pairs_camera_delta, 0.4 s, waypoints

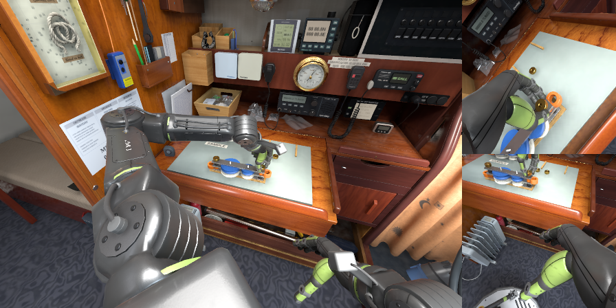R 154 257 417, -51 64 57, 29 -50 82, 96, tips 15 -12 123, 21 106 124, 4 106 125, -13 107 122, -28 104 102. L 111 46 667, -1 79 62, -62 48 -62, 17, tips 17 -32 124, 24 -64 125, 5 -64 125, -9 -40 61, -21 -40 55. Base. Head 59 38. Camera 524, 0 -78 -62

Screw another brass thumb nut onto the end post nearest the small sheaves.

R: position x=+0 y=+0 z=+0 | L: position x=+1 y=-1 z=+0 rotation rx=+0.1 ry=+28.0 rz=+21.4 grip=-15 thumb thumb_x=-1 thumb_y=-15 thumb_z=-5 index index_x=-1 index_y=+7 index_z=-2 middle middle_x=+0 middle_y=+7 middle_z=-3 ring ring_x=+0 ring_y=-1 ring_z=-3 little little_x=+0 little_y=-1 little_z=-2 | base forward=+0 left=+0 turn_left=+0.0
